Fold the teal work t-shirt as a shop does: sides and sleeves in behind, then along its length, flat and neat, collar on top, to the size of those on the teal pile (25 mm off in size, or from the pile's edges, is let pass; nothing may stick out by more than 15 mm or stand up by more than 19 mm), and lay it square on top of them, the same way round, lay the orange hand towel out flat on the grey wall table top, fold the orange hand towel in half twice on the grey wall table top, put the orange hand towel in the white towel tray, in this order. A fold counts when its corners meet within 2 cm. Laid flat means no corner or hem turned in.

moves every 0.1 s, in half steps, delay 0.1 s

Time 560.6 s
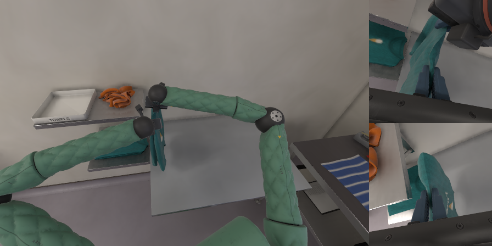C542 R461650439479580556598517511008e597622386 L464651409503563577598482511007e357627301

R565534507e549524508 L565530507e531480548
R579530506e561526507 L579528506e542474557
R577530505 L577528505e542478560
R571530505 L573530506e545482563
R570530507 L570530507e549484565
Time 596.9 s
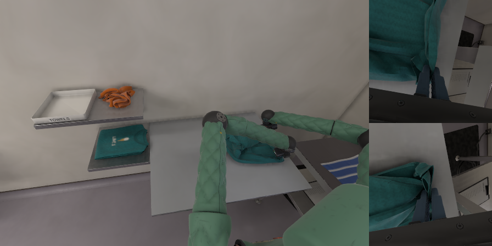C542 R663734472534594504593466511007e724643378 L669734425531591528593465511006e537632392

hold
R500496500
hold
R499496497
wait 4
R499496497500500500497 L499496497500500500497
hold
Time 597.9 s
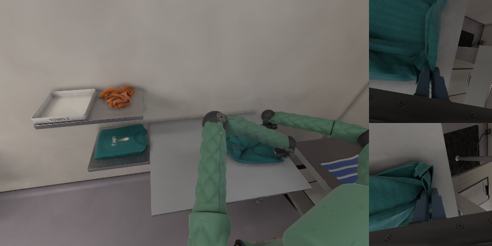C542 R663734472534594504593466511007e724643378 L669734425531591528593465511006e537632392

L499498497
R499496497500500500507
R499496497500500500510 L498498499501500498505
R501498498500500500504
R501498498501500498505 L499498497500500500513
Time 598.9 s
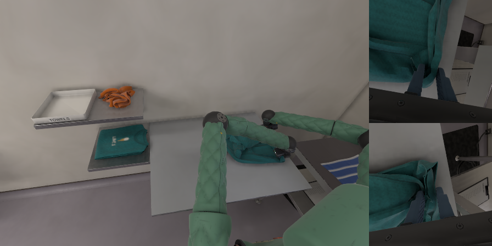C542 R664735472534594504593466511027e725644378 L670735425531591528593465511026e537633392

hold
R499498497 L499498497
hold
hold
hold
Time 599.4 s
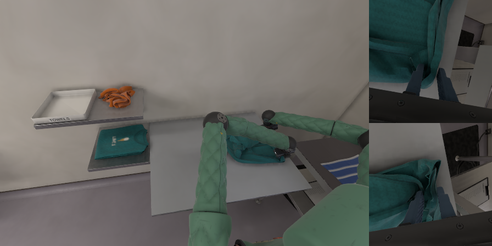C542 R665735472534594504593466511026e725644378 L670735425531591528593465511026e538634392

R512494499e493502506 L511494501
R522490501500500500509 L522490501500500500509
R524472500 L524472500e529502496
R514452498500500500515 L516452499502500501515e518488495
R501428498502500501500 L499428497e500476496
R489416499503500504500 L482416496503498504500e487466494
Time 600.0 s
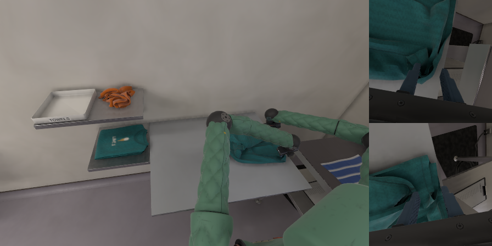C542 R669729472533594504594466511041e727639375 L675729426530591528593466511041e540629391

R479420501502500505500 L457414497504498506500e477458493
R475436506502498510504 L442426497505498509503e468460494
R474446508502498510500 L428434502504498511500e456464495
R476450509503500508500 L427442501502498510500e452464493
R474452508503500508500 L421446503503500508500e446466492
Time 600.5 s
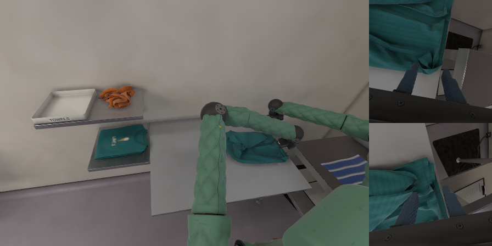C542 R664712474527596506595473511045e728634374 L661709426524592532595472511044e529613388

R475456506503500508500 L419448499503500508503e444470491
R475460506503500508500 L417450498503498508500e443474491
R473462505504498506504 L413454501503498508500e441474490
R474468503503498508500 L411462502503498508500e443478489
R475474501503498508505 L411470502503498508503e439484489
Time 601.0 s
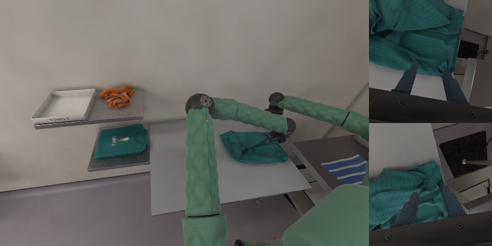C542 R658702476520597509597479512048e727631374 L640697427517592535597478511047e511602384

R476484500501500507500 L407480505503500508500e437490488
R475490497501500507500 L404490506504500506500e433496488
R478496496 L406496507505498503500e430504489
R479496497500500504500 L405498508e428508488
R478498496500500504500 L404500510504498502500e428510488
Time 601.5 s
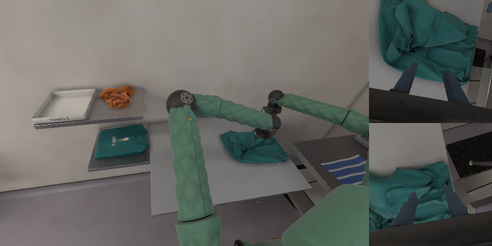C542 R652699476514598510598484512050e726632375 L616694429513591538598481511050e491598379

R480500495500500504500 L406502511504500502500e429512486
R483504494500500504500 L406504511504500502500e428514484
R483506494500500504500 L405506513504498500500e431518483
R482508496500500504500 L407508514504498500500e431520483
R482508496498500504500 L409510515e435522483
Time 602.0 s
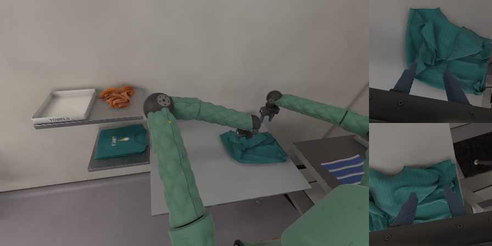C542 R647701476510599510599489512050e725633375 L591696433512590542598481512050e471598372

R486508496498500504500 L422512512504500502500
R490508498 L436510509
R493506497501500503500 L454508505
R495504497 L467504504502500501500
R497500496 L481502502
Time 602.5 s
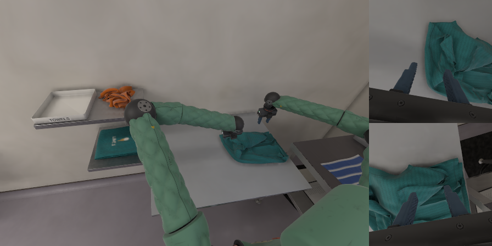C542 R644704476507599509599491512050e725635376 L574699436512589543598482511050e458601367

hold
hold
hold
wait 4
R499496497500504500500 L499498502499494497500
R500498500499510502500 L501498507497490496500
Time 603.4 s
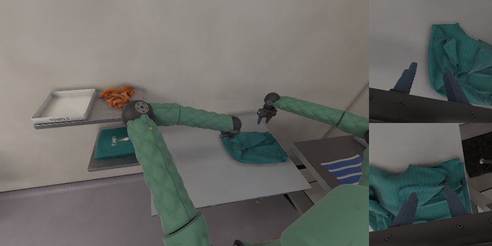C542 R644704476507599509599492512050e725635376 L573700436511589544598482512050e458602367

R500498500501518503500 L501500512497486496500
R502500501501524503500 L501502516495482496503e525508518
R504500502500530504500 L501502521494474495500e527512522
R504500502498534504500 L500502524493470492500e526518524
R504502502498536504500 L500506524493468492500
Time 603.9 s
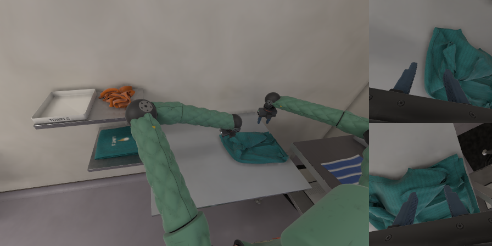C542 R645705476506600508599495491050e725635376 L574700441507591541593479529053e462603370

R501502503500538504500 L501506527493468492500
R504504502500538504500 L501506525492468494500
R504504502500538504500 L501508525492468494503
R504504502500536504500 L502508523494470493500
R504504500500536504500 L500510522494468493500e527524522
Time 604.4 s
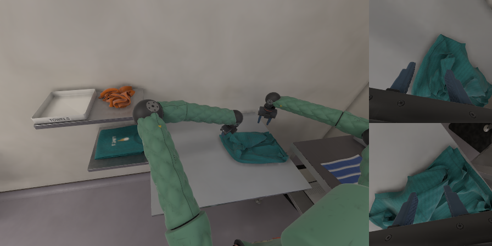C542 R646707478504600505591498458050e724637377 L574703449502593536579477556056e468606375

R503506499500536504500 L499508522493468492500e529524523
R503506499500538504500 L500510522493470492500e529526523
R502506501500538504500 L500510522493470492500
R504508500500536504500e488510512 L501512521493468492503
R504508500500536504500e488508512 L501510521493468492500
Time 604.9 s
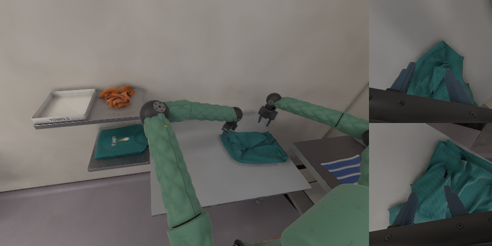C542 R648710478502600504572502430050e725638377 L575707455499596529558477578056e473610378

R504508500500538504500e488510512 L501512521493468492500
R505508498498536504500 L500512520494470495500
R505510498499536502500 L499514522494470495500
R505510498499538502500 L500514522496470494500
R504512497499538502497 L500516522496470494500
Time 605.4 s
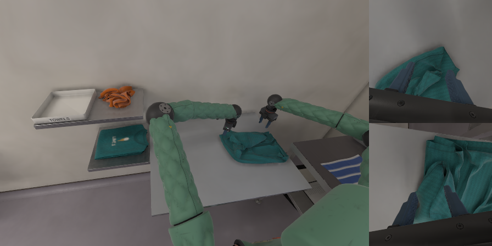C542 R649713479500600503545503411050e726639376 L576711461497597522533480592059e477615382

R505512498500536500500 L500518520496470494500e530532521
R506514496498536499500 L500520520496470494500e531530519
R506514496498536499500 L500520520498470495500
R505516498500536500500 L501520521496470494500
R505518498499538502500 L501522521496470494500
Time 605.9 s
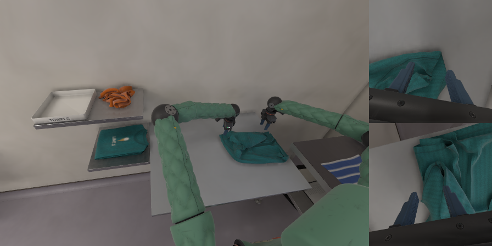C542 R651718479500600502512502401047e726641376 L576717467497598518505482598059e482619385

R506518496499538502500e488512512 L500524520496470494500
R508520497498536499500e485510513 L500524518496472494500
R508520497498536499500e484514515 L500526518496470494500
R506522496500538500500e488518512 L499528517496470494500
R506520496500536500500 L500526518498470495500
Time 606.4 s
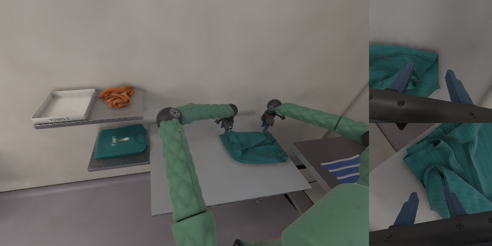C542 R654724479500600501478501402047e726642376 L577724473498599513477487596059e486626388

R506518496500532500500 L500524513498474495500
R504516495499526502497 L499520511498478495500
R504510497499520502500 L498514508499484497500e525530512
R502504496500514500500 L498508504499490497500e525524512
R499500497500508500500 L499502502
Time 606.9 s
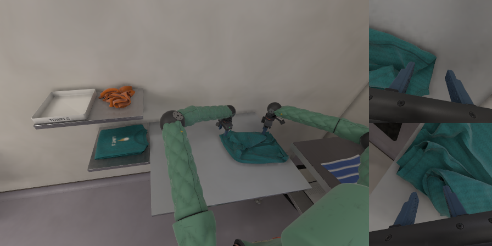C542 R655729478499600500455500411044e727644376 L577730477499599511458490590059e489630389

R499498497 L498500499500498500500
hold
hold
L497496496
hold
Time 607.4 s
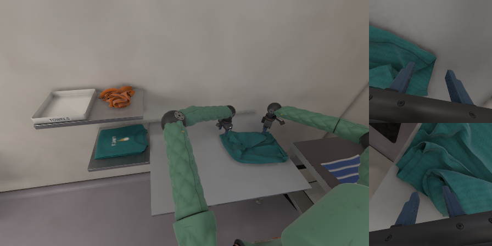C542 R655729478499600500453500412044e727644376 L577731477499599510457490590059e489630389

hold
hold
R499500497 L499500497
R499504497 L501506498
R499510497 L501512498
R499514497 L501516498
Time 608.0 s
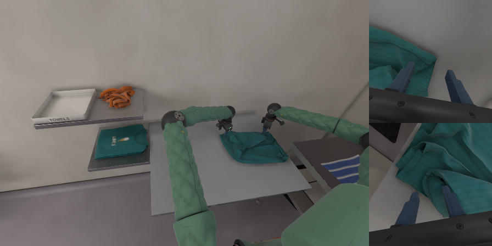C542 R655731478499600500453500412044e727645376 L577732477499599510457490590059e490631390

R500518496 L503522499
R500520496 L503526499
R499518497 L503524499
R499514497 L500518500
R499510497 L501512498e519526507
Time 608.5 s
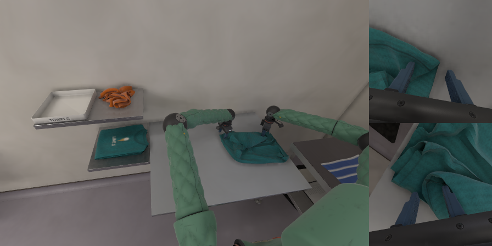C542 R656736478499600500453499412044e726647377 L578739477499599510457490590059e491636391

R499506497 L499508497e521522508
R499502497
hold
hold
hold
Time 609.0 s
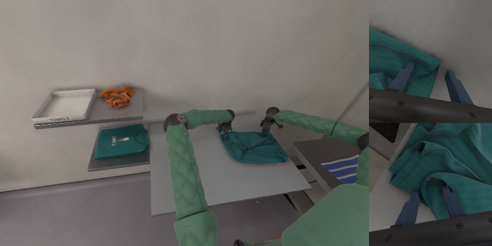C542 R656738478499600500453499412044e726648377 L578740477499600510457491590059e492636391

R498496499501500498496 L499504497503500499494
R500496500501500498490 L499504497503500499488
hold
R500498500500500500496 L499504497500500500481
R500498500
R500496500500500500494 L501504498502500501474
